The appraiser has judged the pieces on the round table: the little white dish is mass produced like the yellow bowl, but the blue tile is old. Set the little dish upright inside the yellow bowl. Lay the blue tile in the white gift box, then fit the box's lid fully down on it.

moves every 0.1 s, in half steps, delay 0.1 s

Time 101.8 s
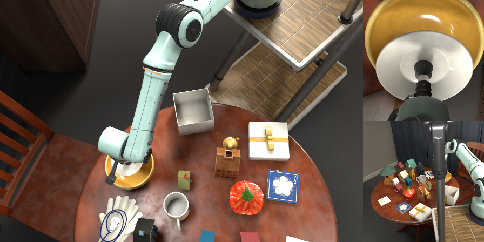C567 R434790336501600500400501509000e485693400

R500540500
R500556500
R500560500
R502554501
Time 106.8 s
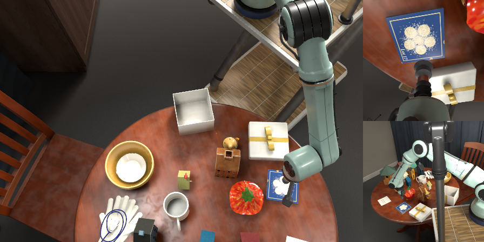C567 R565791316499600501400499509040e560672380

R503548503
R501526503
R499510502
hold
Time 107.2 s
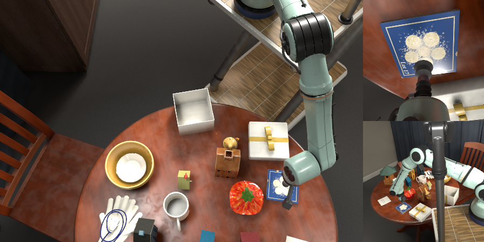C567 R567803316500600500400500509040e562681377

hold
R501498503
R501500503500500500460
R499510502
R498522504
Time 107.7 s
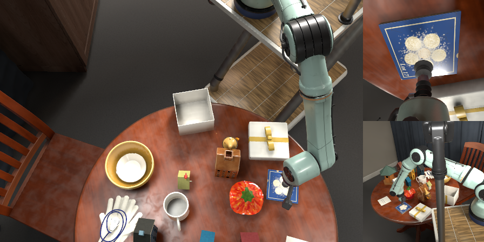C567 R567804316500600500400500509040e562682377

R498530504
R499532502
R499528502
R501518503
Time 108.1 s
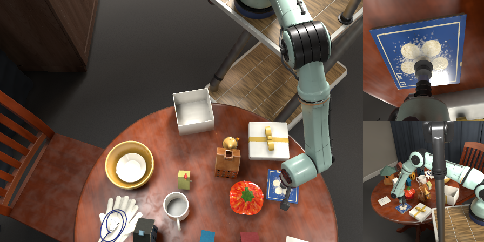C567 R567810316500600501400500509000e563687376

R501508503
hold
hold
R501496503
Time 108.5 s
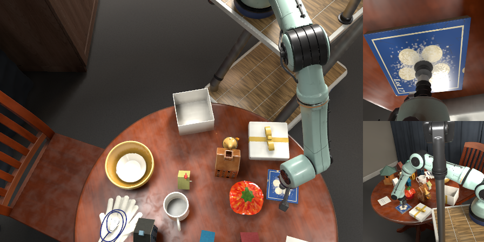C567 R566813316500600500400500509000e563689375

R501488503
R500470500
R500456500
R502448501
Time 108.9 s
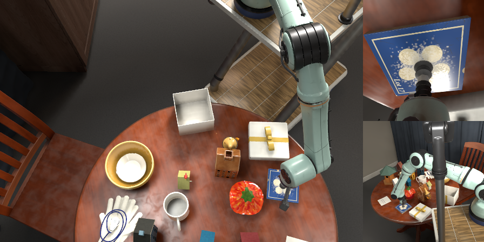C567 R566810316500600500400500509000e563687376

R502450501
R499462502
R499476502
hold
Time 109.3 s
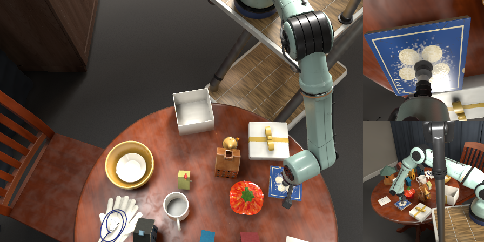C567 R567801316500600500400500509000e562679378

hold
hold
hold
R501484503
R501468507
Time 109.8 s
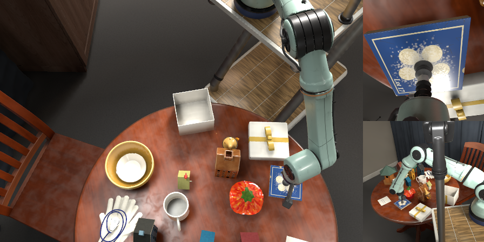C567 R567800316500600500400500509000e562679378

R498450523500498500500
R496436542500494500500
R492434560500494500500e487418538
R487438577500494500500
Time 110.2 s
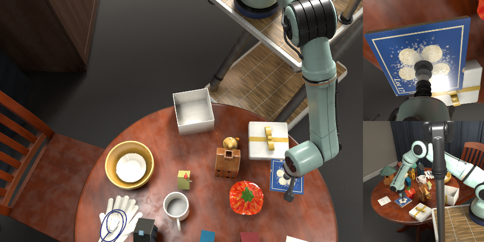C567 R566790321500600500400500507000e561668382

R478448587500494500500
R471456588500494500500
R460462587502492501500
R451468583502492501500
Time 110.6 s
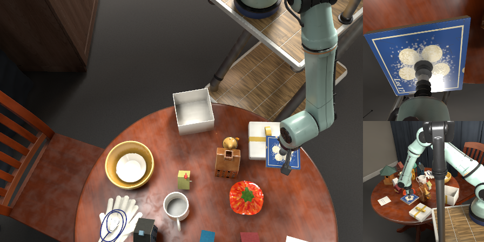C567 R562779339500600499400500502000e559651393

R440474578500492500500
R432480572501494498500
R426484567503494499500
R420488560502492501500
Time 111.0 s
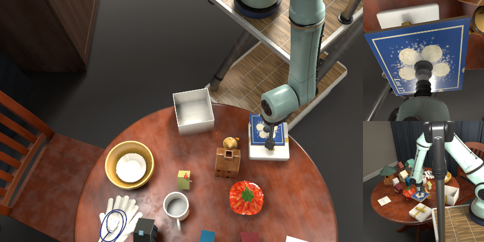C567 R549773357500600500400500496000e552640401

R416492554500492500500
R411496550500494500500
R409498545500494500500
R408502542500494500500
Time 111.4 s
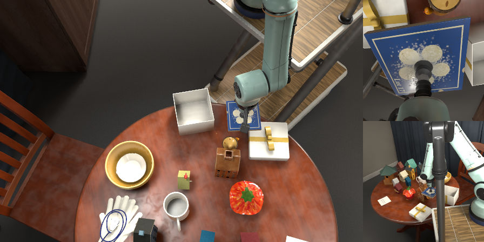C567 R530772369500600500400500491000e540636407

R407506539499492502500
R407510539499492502500
R408516537500492500500
R413524537500492500500
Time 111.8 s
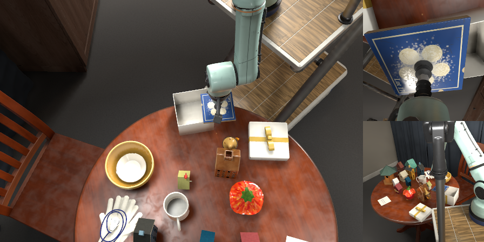C567 R509774378500600500401500485000e526637410

R429530531500494500500
R445534525500494500500
R468530516
R488520508499496502500
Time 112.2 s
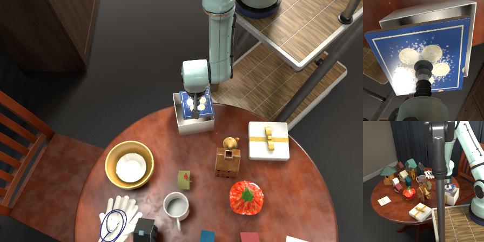C567 R493781385501600500402501479000e513642411

R497508503
R499500502
hold
hold
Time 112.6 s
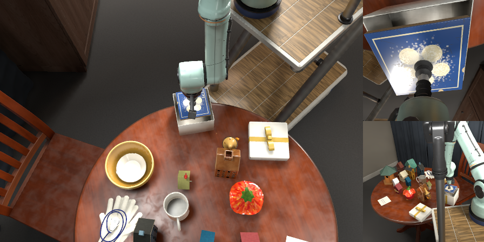C567 R491784386500600500403500478000e512645408

hold
hold
R502498501
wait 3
R503506499
R501520498
R500538500
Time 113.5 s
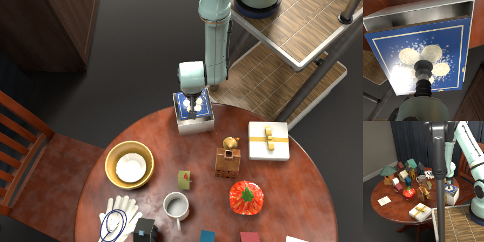C567 R491785386500600500403500478000e512646408

R499552502
R501560503
R502562501
R502558501
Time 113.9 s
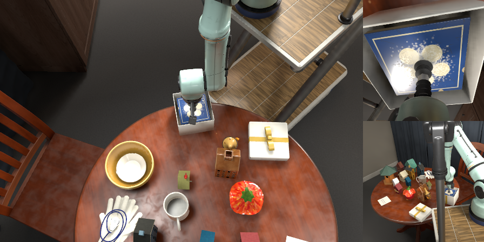C567 R491796386500600500403500478000e512655399

R502550501
R499536502
R501526503
R502518501
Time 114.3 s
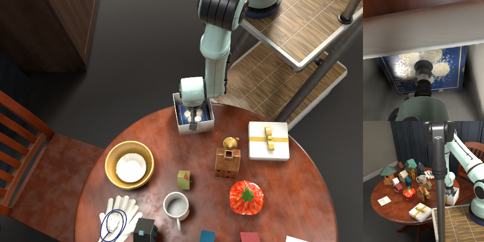C567 R491808386500600500403500478000e512666392

R502512501
R502504501
R502502501500500500530
hold
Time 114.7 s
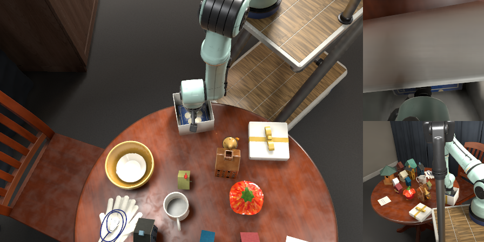C567 R491811385500600500403500478000e513670390

hold
hold
hold
hold
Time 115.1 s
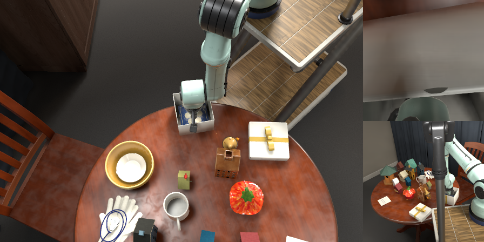C567 R491812385500600500403500478040e513670390

hold
R501498503
R500498504
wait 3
R501486503
R501470503
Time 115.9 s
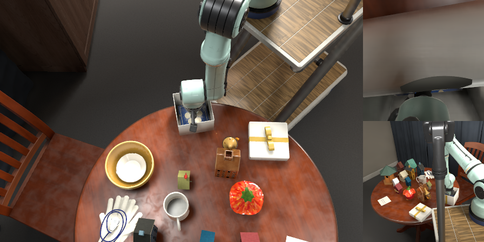C567 R491812386500600500403500478040e513670390

R500446500
R501422498
R502410501
R504410500
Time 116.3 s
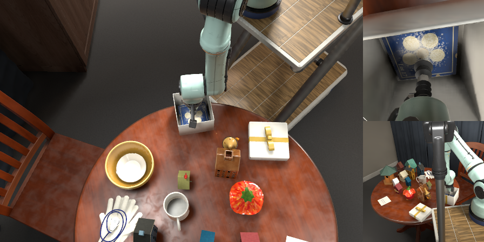C567 R491801386500600500403500478040e513659396

R521426497
R542448490501502498500
R568470480
R590484475502502501500
